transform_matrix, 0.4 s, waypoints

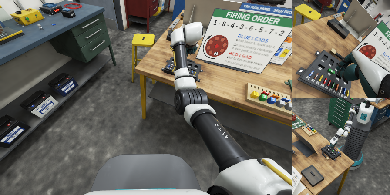R 717 -246 101, 0 0 -100, 89 -45 0, 0, tips 15 42 124, 24 52 125, 6 51 124, -10 41 59, -22 40 53. Base. Camera 105 -3 530, 59 -1 -81, -1 -100 0
matrix: 0.447 0.894 0.001 0.717 0.894 -0.447 -0.003 -0.246 -0.003 0.002 -1.000 0.101; gripper: 0.000; thumb: 0.015 0.042 0.124; index: 0.024 0.052 0.125; middle: 0.006 0.051 0.124; ring: -0.010 0.041 0.059; little: -0.022 0.040 0.053
base: 0.000 0.000 0.000

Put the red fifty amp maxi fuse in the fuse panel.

matrix: 0.462 0.887 -0.003 0.638 0.887 -0.462 -0.001 -0.388 -0.002 -0.002 -1.000 0.117; gripper: 0.019; thumb: 0.015 0.030 0.125; index: 0.024 0.064 0.126; middle: 0.006 0.063 0.126; ring: -0.010 0.040 0.065; little: -0.021 0.039 0.059
